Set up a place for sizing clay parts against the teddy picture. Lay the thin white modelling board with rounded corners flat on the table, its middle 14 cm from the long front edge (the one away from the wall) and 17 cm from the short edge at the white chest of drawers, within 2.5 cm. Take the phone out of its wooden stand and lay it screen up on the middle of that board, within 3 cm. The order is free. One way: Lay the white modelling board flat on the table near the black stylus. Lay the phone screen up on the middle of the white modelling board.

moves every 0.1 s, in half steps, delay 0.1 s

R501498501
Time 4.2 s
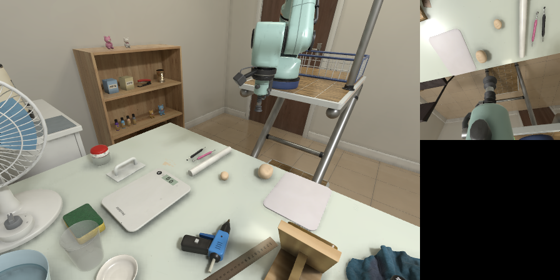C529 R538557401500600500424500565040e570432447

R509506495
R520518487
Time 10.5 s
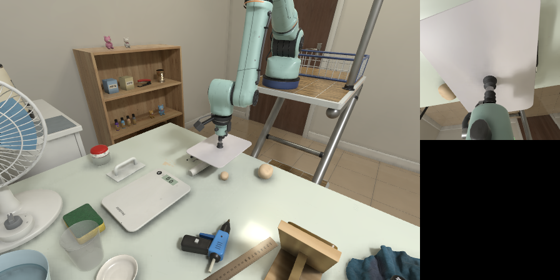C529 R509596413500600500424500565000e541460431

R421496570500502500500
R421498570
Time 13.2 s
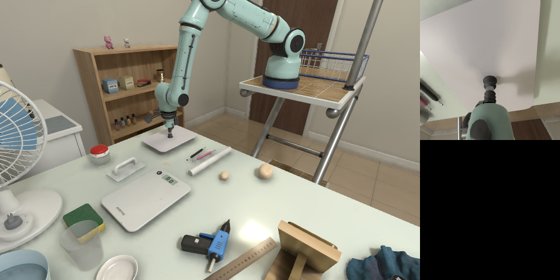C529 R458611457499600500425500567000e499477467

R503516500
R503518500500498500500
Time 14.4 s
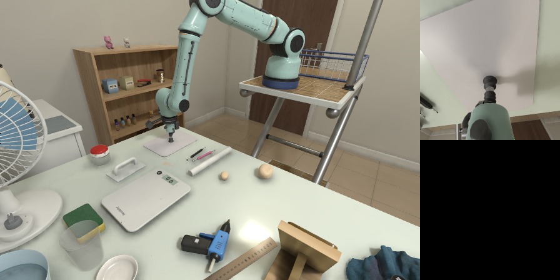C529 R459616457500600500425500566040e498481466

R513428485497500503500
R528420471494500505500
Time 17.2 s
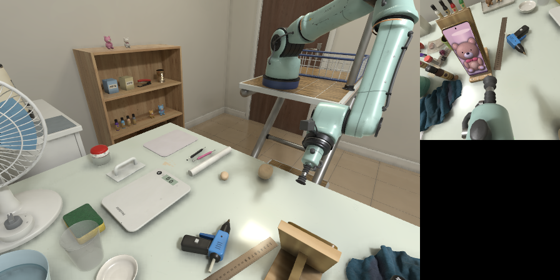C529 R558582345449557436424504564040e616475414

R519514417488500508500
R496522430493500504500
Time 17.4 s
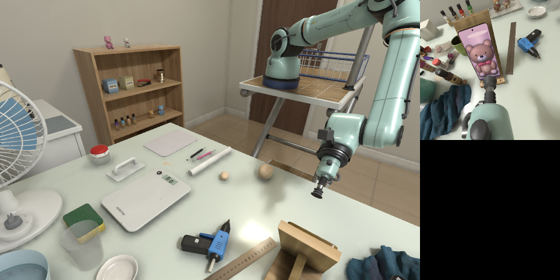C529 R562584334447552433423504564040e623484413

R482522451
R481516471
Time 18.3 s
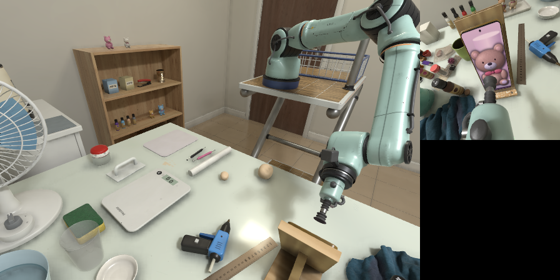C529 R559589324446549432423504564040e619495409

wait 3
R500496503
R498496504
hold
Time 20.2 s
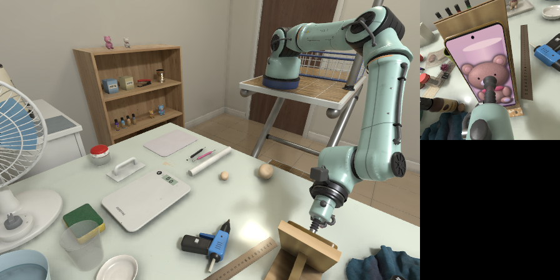C529 R551594316445549433424504565000e609503405

hold
R503486506
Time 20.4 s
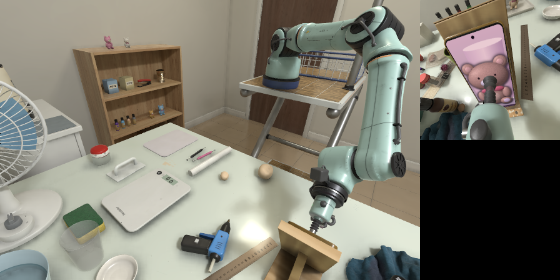C529 R551594316445549433424504565000e609503405

R508474512
R511458520
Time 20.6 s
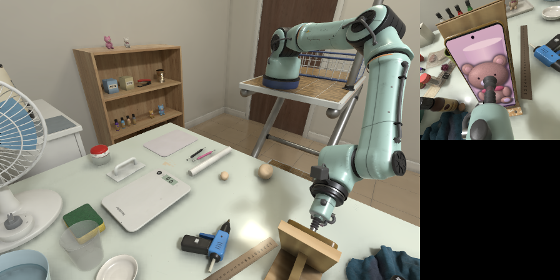C529 R551593316445549432424504565000e610502405

R506448533501500499500
R489452553506500495500
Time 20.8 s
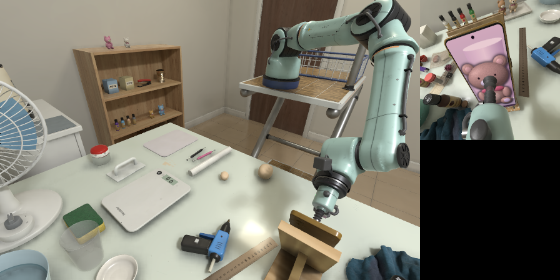C529 R552588319445549432424504565000e612498406

R469464572512502492500
R450484584513502491500
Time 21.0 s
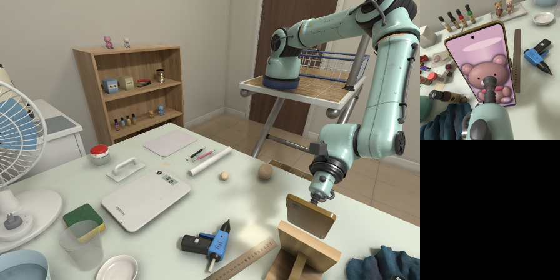C529 R550583325447553434424504565000e614491408

R441500590513502488500
R438506590515500486500
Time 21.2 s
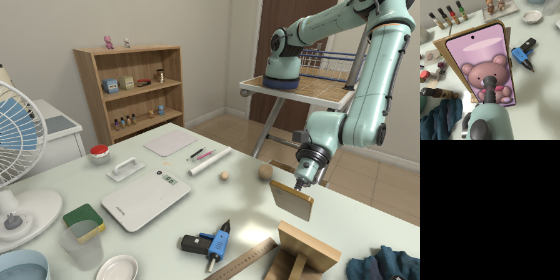C529 R544583335448558437424503565000e611484409

R440504588516500488500
R441504587516500488500
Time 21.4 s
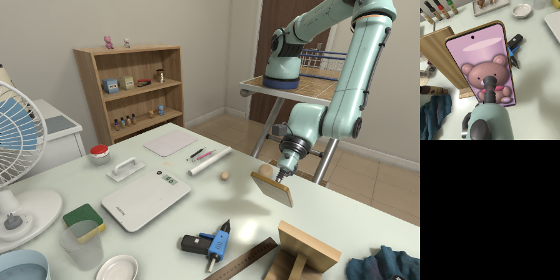C529 R538583344451564441425503566000e601477410

R440506588513500488500
R437506588513500488500
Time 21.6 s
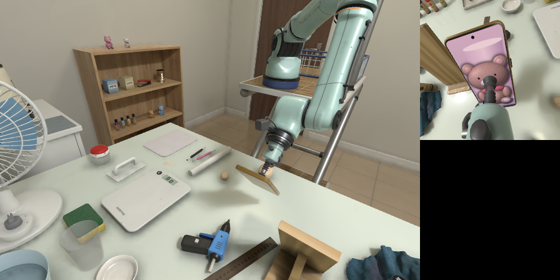C529 R531584354454570445425503566000e592471412

R438504590515500486500
R440506588515500486500
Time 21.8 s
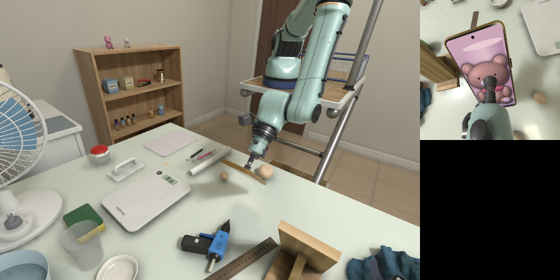C529 R524585364458575449425503566000e580466414

R440506588516500488500
R440504588516500488500
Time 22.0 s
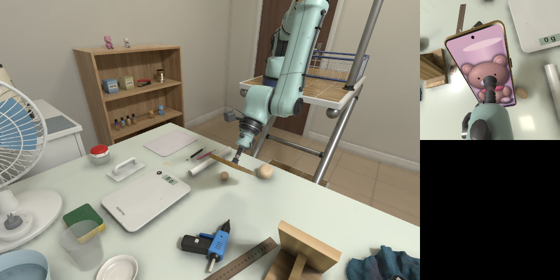C529 R517586373462580453425503566000e570462418

R440506588515502486500
R438506590515502486500
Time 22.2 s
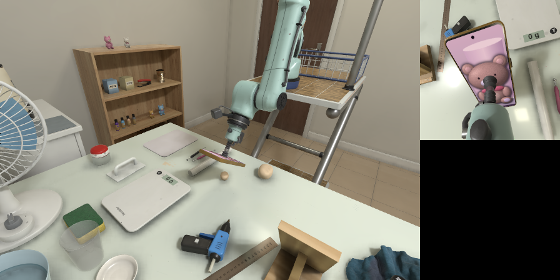C529 R511587383465584458425502566000e561460422

R440504588516500488500
R440504588515500489500
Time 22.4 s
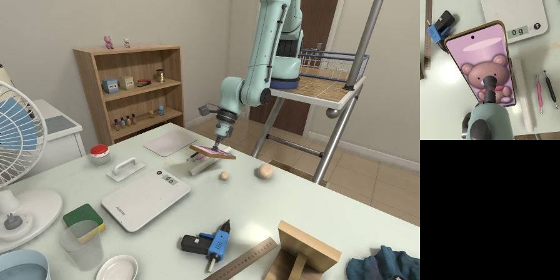C529 R504588393470588463426502567000e551458427

R440506588513500488500
R438506587515500486500
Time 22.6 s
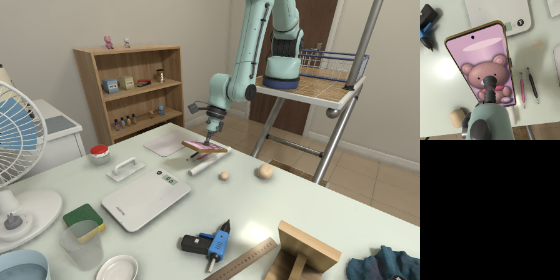C529 R497589402473591468426502567000e543457432

R438504587516500488500
R440504588515500489500
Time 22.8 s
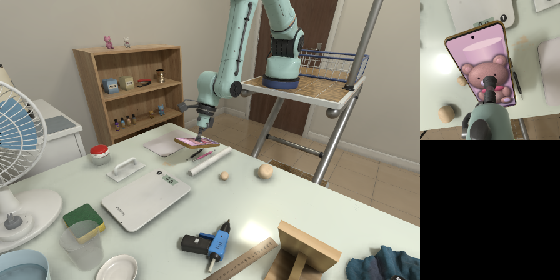C529 R490590412478594474426502567000e535457438

R440504588513500488500
R440506588515502486500
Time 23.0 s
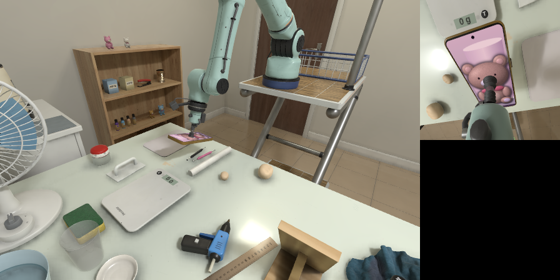C529 R483590422482596479426501567000e529457444

R440506588516502488500
R441504587516500488500
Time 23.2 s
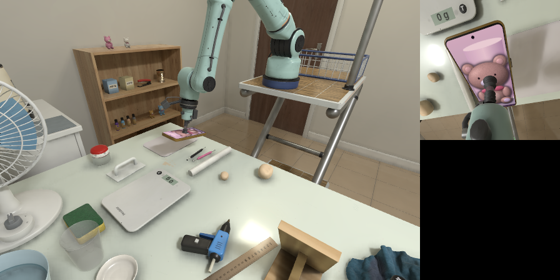C529 R476591431487598485426501568000e522458450

R441506587515500489500
R443518583515500489500
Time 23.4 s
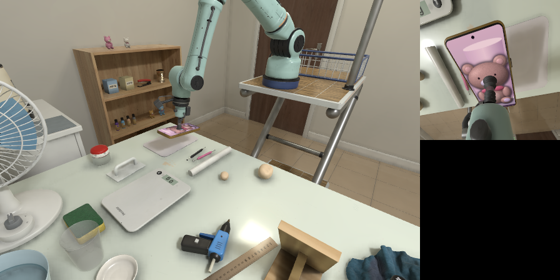C529 R470592441492599491426500567000e517459455

R447532576512500489500
R461548558509500492500
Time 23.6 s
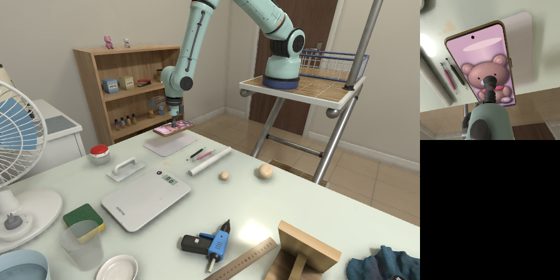C529 R463595449496600496426500567000e512462460

R477554537507500496500
R491548517
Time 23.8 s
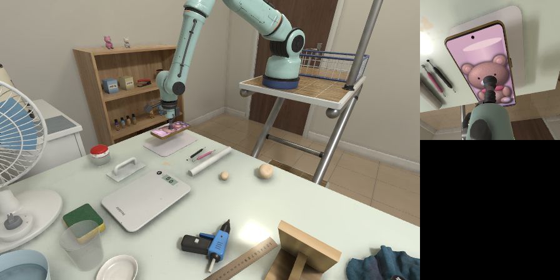C529 R459601455499600499426500567000e506468463

R497536506
R501518501
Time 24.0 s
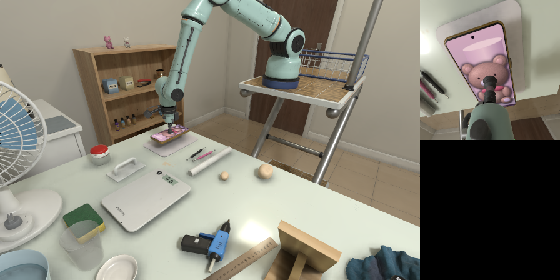C529 R458606457500600500426500568000e504473462

hold
hold
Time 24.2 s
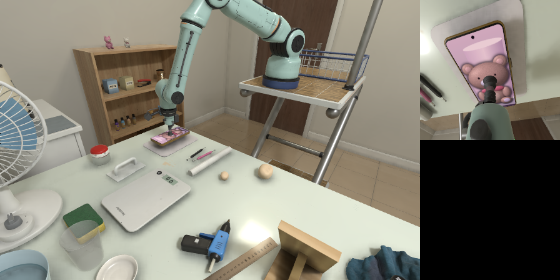C529 R458608457499600500426500568000e503475462

R500496500
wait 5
R503498500
hold
hold
